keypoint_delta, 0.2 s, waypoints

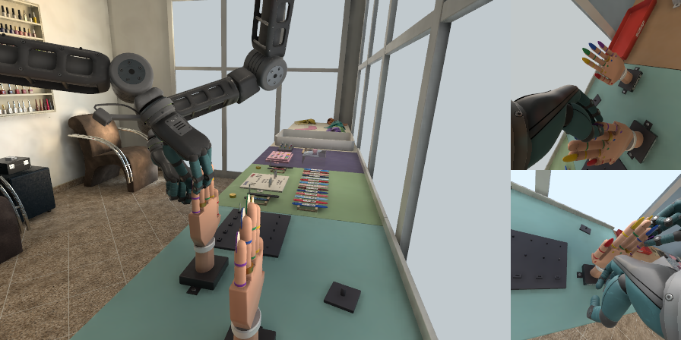R -184 294 700, -5 100 6, 68 8 -73, 6, tips 18 32 106, 18 62 108, 7 43 75, -10 40 66. L -115 194 556, 13 94 32, -85 -7 52, 5, tips 16 -37 124, 23 -58 126, 6 -56 125, -10 -43 56. Camera 425, 1 28 96, 100 -2 0

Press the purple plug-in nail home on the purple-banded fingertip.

R500500500503500497497500503t500500500i500499500m500500500r500500500 L500499500504500497496500503t500498499i501501500m499501499r500501501
